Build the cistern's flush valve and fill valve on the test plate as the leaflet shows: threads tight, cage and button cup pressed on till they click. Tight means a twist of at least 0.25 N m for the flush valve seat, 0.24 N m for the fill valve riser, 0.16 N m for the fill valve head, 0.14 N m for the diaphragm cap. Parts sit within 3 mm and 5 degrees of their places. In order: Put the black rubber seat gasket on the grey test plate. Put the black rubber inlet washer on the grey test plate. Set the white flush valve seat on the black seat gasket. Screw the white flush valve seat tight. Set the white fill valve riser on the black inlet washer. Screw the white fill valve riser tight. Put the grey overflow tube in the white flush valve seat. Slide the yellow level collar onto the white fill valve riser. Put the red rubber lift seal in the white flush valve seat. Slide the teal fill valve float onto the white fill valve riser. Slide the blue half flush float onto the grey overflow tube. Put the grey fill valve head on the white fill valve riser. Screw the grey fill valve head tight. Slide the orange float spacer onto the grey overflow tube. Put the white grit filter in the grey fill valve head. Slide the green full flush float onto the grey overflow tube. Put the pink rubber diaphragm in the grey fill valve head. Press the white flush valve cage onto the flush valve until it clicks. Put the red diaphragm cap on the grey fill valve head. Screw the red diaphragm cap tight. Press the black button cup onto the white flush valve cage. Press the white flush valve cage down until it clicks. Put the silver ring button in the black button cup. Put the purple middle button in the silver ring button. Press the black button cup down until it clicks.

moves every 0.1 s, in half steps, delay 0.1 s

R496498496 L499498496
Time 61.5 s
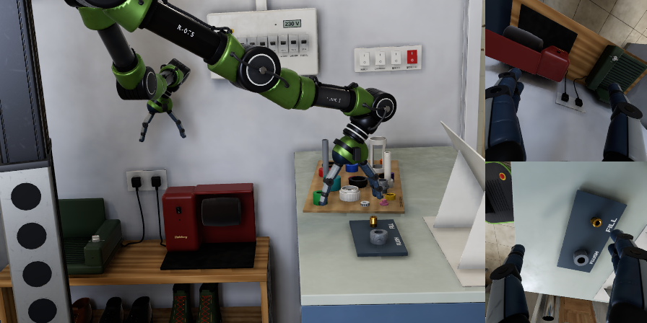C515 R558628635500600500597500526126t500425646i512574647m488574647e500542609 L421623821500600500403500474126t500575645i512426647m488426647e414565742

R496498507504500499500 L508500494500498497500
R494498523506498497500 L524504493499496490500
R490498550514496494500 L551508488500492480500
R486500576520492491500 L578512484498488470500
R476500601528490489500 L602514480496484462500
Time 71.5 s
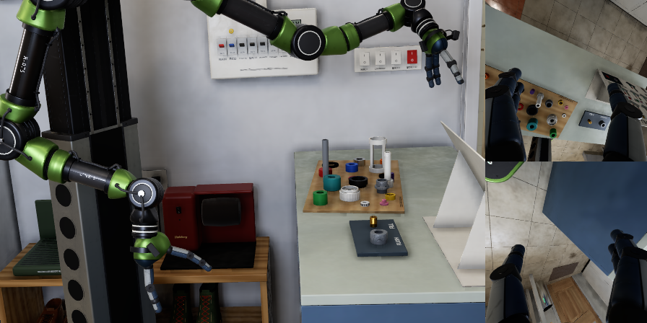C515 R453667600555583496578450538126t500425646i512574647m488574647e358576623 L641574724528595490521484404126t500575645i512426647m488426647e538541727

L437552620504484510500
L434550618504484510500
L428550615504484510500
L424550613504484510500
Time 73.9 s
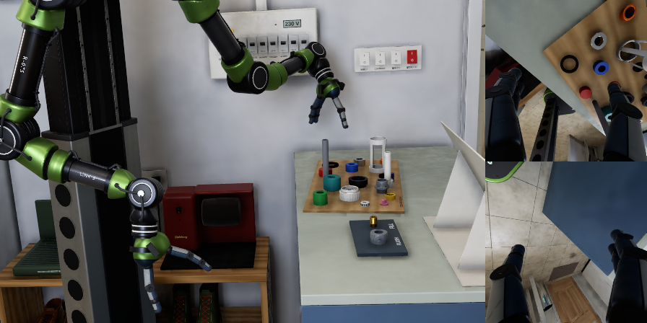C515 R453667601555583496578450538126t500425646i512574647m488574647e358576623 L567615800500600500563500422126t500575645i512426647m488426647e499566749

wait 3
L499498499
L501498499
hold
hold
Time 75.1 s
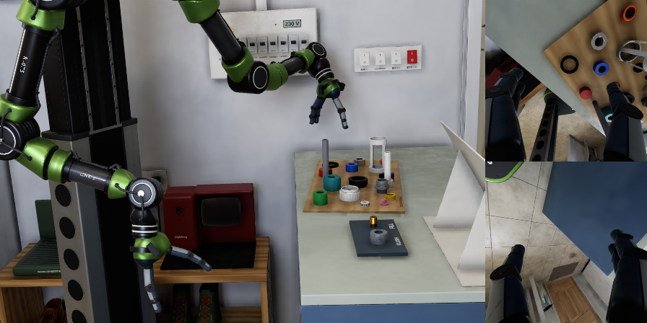C515 R452667601555583496578450538126t500425646i512574647m488574647e358576623 L568617800500600500563500422113t500566646i512436647m488436647e499566749

L499576482501508499500t500489499i500511499m500511499
L498592476501514499500t500489500i500511500m500511500
L497594475501518499500t500489500i500511500m500511500
L497582480t500488500i500512500m500512500
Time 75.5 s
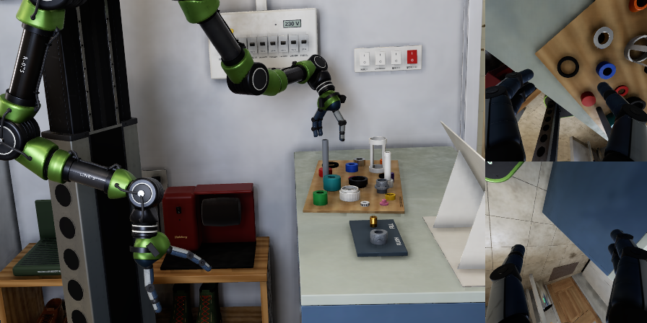C515 R452667601555583496578450538126t500425646i512574647m488574647e358576623 L568631796500600500557500418088t500553646i512448647m488448647e499566748

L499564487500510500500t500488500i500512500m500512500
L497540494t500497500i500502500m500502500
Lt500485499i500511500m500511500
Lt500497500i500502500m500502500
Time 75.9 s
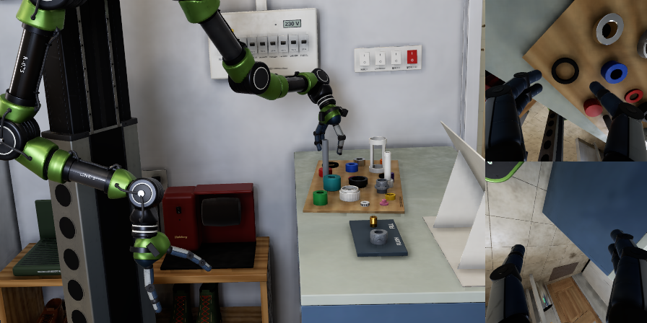C515 R453667601555583496578450538126t500425646i512574647m488574647e358576623 L568638795500600500555500416072t500545646i512455647m488455647e500566748

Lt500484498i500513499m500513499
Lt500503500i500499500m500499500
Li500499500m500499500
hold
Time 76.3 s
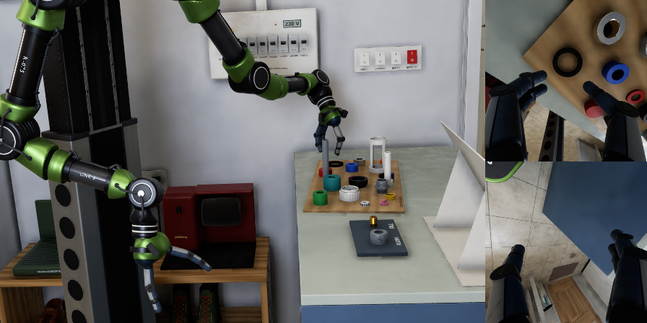C515 R452667601555583496578450538126t500425646i512574647m488574647e358576623 L568638795500600500554500416062t500540645i512460647m488460647e500566748

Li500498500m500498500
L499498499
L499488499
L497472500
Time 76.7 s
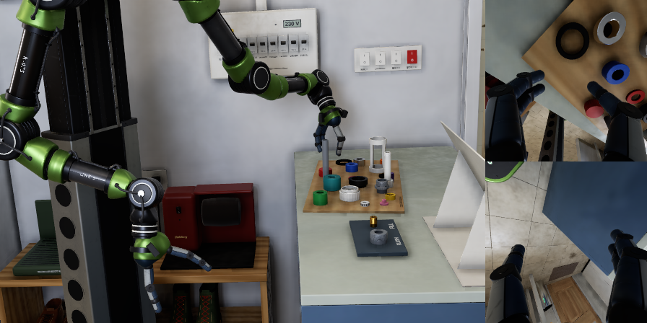C515 R453667601555583496578450538126t500425646i512574647m488574647e358576623 L568638795500600500555500416065t500542645i512460647m488460647e500566748

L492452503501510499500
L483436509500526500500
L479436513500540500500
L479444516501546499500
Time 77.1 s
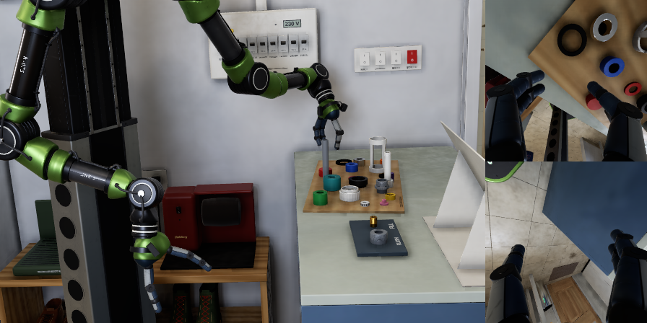C515 R452667600555583496578450538126t500425646i512574647m488574647e358576623 L566630797500600500546500411065t500542645i512459647m488459647e500566748

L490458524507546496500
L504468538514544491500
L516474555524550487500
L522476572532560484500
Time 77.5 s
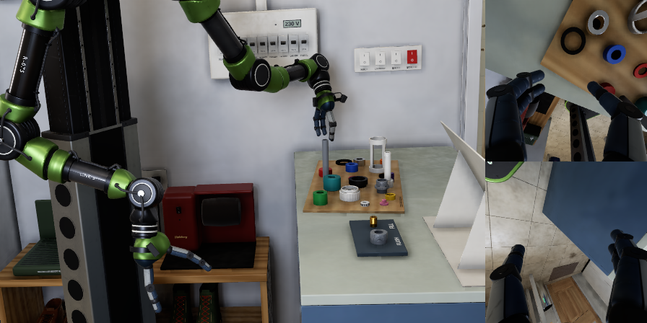C515 R452667601555583496578450538126t500425646i512574647m488574647e358576623 L566624802505600506522505403065t500542645i512459647m488459647e502563752

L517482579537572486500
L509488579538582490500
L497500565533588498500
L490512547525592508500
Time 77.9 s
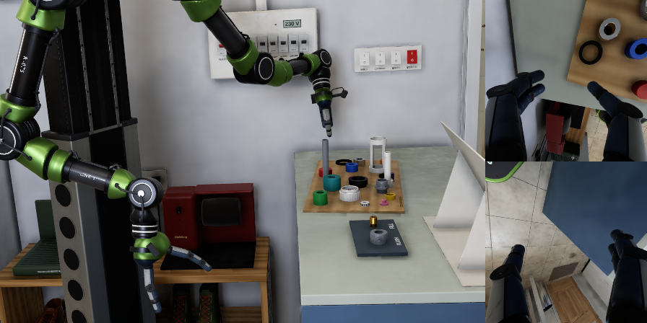C515 R453667601555583496578450538126t500425646i512574647m488574647e358576623 L568622815517596521482524404065t500542645i512459647m488459647e505558756

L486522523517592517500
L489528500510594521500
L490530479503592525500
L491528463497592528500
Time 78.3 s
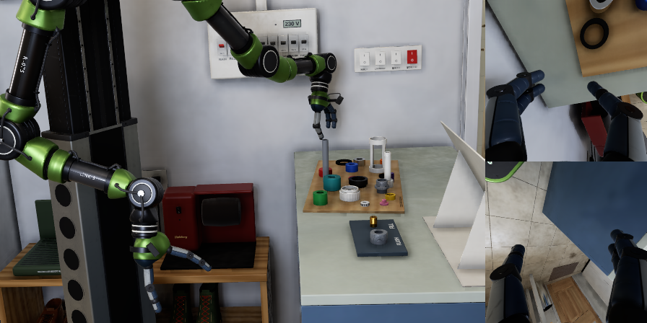C515 R452667601555583496578450538126t500425646i512574647m488574647e358576623 L567627816517597517431525431065t500542645i512459647m488459647e509553757

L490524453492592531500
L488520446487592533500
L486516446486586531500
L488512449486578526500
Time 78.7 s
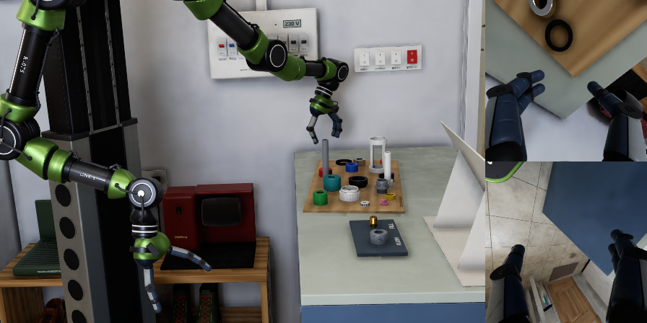C515 R453667601555583496578450538126t500425646i512574647m488574647e358576623 L565631810508599507406510466065t500542645i512459647m488459647e516550756

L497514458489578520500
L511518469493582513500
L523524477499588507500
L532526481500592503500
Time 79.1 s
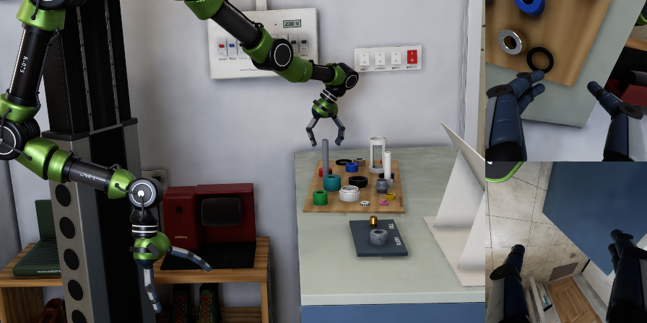C515 R452667601555583496578450538126t500425646i512574647m488574647e358576623 L566634804501600500400501510065t500542645i512459647m488459647e519550752

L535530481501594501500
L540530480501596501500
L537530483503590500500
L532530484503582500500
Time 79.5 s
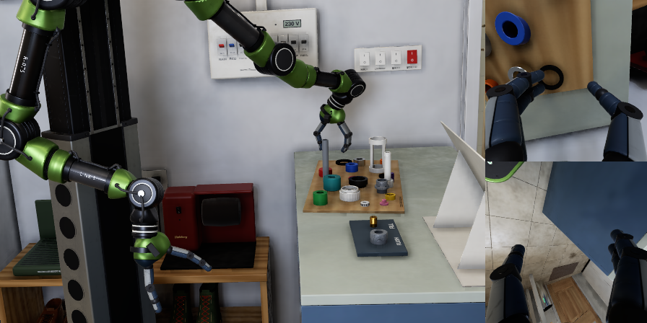C515 R453667600555583496578450538126t500425646i512574647m488574647e358576623 L573639801500600500418500557065t500542645i512459647m488459647e520553746

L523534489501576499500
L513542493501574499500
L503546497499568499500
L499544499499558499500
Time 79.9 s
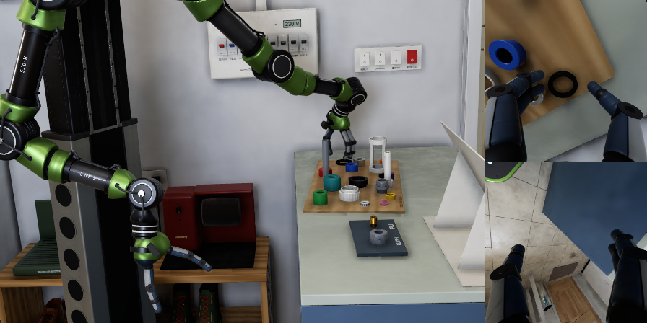C515 R453667600555583496578450538126t500425646i512574647m488574647e358576623 L576645800500600500447500585065t500542645i512459647m488459647e517558742

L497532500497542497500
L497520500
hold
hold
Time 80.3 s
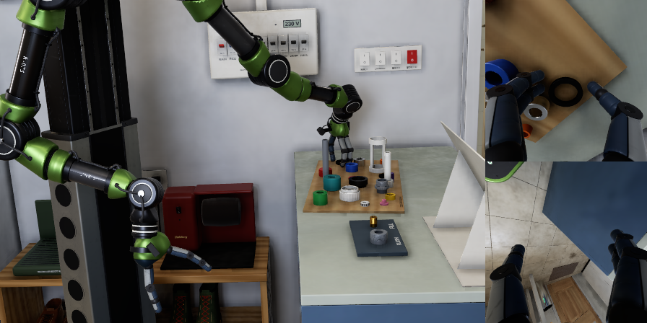C515 R452667600555583496578450538126t500425646i512574647m488574647e358576623 L576649800500600499464501593065t500542645i512459647m488459647e515560741

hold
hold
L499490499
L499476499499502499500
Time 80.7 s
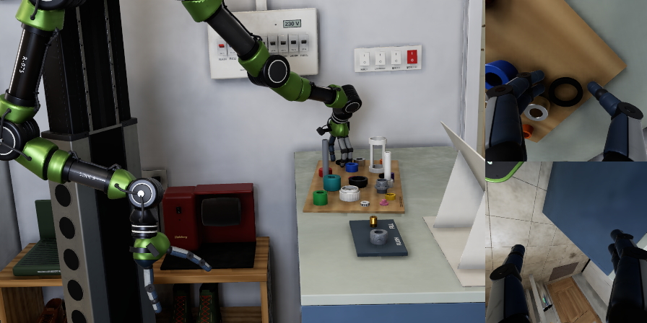C515 R452667600555583496578450538126t500425646i512574647m488574647e358576623 L576649800500600499464501593065t500542645i512459647m488459647e515560741

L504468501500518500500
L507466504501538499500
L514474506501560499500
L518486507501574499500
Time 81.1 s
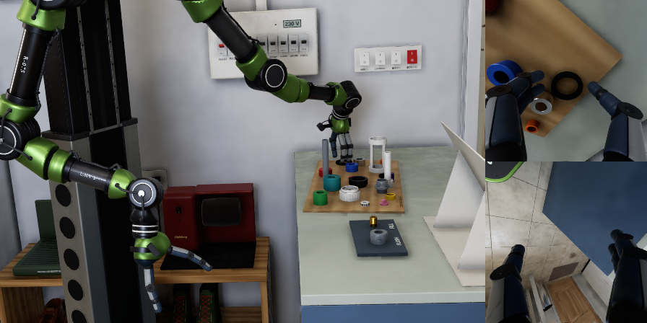C515 R453667600555583496578450538126t500425646i512574647m488574647e358576623 L578645800501600499484501599065t500542645i512459647m488459647e511564738

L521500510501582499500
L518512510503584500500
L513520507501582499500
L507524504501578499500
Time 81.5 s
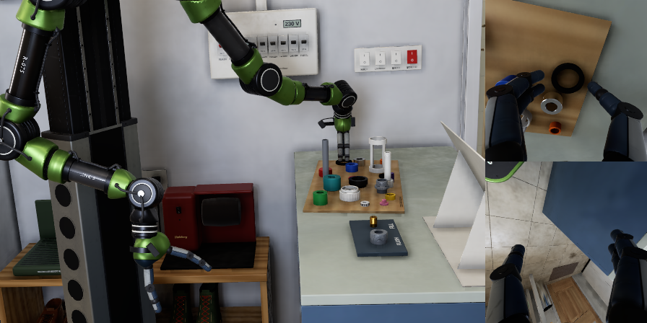C515 R453667601555583496578450538126t500425646i512574647m488574647e358576623 L581646802500600499524501597065t500542645i512459647m488459647e508566738

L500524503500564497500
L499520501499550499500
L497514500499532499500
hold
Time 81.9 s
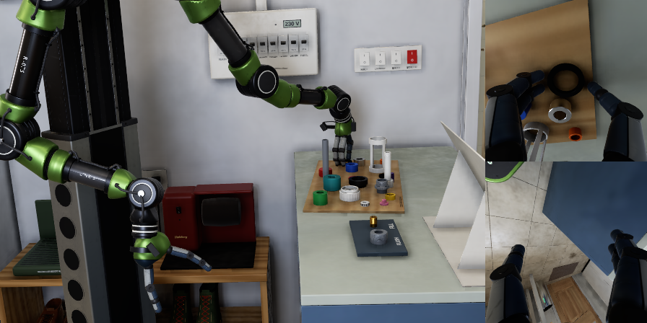C515 R452667600555583496578450538126t500425646i512574647m488574647e358576623 L581649802500600499553501585065t500542645i512459647m488459647e506567739

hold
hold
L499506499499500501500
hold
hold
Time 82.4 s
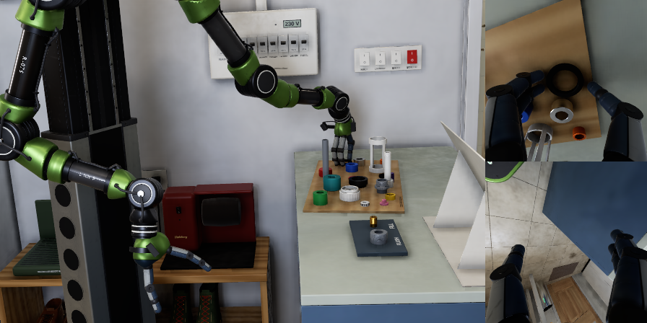C515 R452667600555583496578450538126t500425646i512574647m488574647e358576623 L581649802500600499555501584065t500542645i512459646m488459647e505567739

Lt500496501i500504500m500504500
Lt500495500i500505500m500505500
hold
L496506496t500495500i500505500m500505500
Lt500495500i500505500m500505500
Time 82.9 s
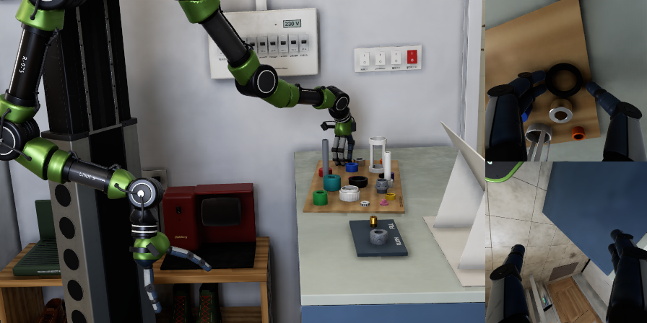C515 R452667600555583496578450538126t500425646i512574647m488574647e358576623 L581649802500600499555501584060t500539645i512462646m488463647e505567739

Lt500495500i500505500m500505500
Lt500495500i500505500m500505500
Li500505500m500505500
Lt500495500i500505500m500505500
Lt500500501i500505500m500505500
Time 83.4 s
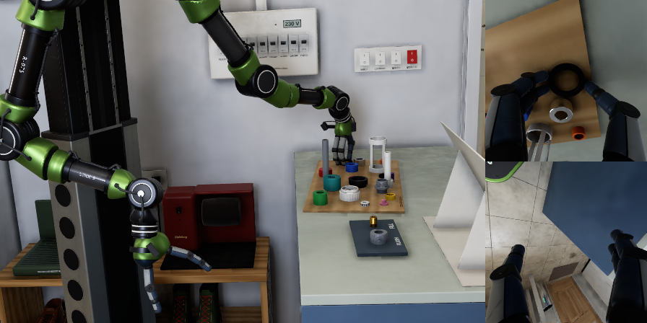C515 R452667600555583496578450538126t500425646i512574647m488574647e358576623 L581649802500600499555501584051t500537645i512467647m488469647e505567739

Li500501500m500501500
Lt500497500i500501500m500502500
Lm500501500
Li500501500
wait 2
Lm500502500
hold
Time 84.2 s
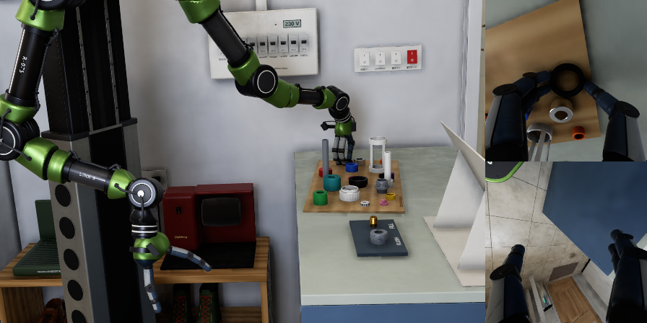C515 R452667600555583496578450538126t500425646i512574647m488574647e358576623 L581649802500600499555501584050t500536645i512468646m488470647e505567739

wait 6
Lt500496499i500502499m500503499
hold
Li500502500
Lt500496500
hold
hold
